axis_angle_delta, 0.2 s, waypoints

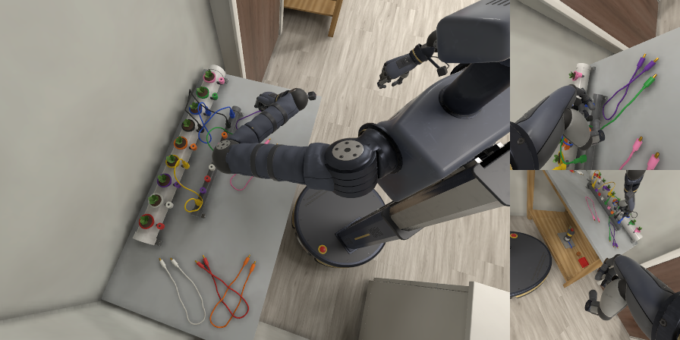R 308 -279 139, 0 0 -100, 34 94 0, 12, tips 18 28 107, 18 66 108, 6 44 74, -10 41 66, -21 39 60. L 484 186 130, 3 40 -91, -100 6 0, 11, tips 18 -29 106, 18 -66 108, 6 -43 74, -10 -40 66, -21 -39 59. Base. Camera -9 483 1106, 30 -13 -94, -54 -84 -5

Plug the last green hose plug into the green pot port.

right position: 0.0 -0.1 0.1; rotation: -0.41 -0.84 0.36 0.2; gripper: 1.1; thumb: 0.0 0.0 0.0; index: 0.0 -0.1 0.0; middle: 0.0 0.0 0.0; ring: 0.0 0.0 -0.1; little: 0.0 0.0 0.0
left position: 1.5 -6.9 -2.0; rotation: -0.85 0.00 0.53 16.6; gripper: 1.1; thumb: 0.0 0.0 0.0; index: 0.0 0.0 0.0; middle: 0.1 0.0 0.0; ring: 0.0 0.0 0.0; little: -0.1 0.0 0.0
base: 0.0 0.0 0.0
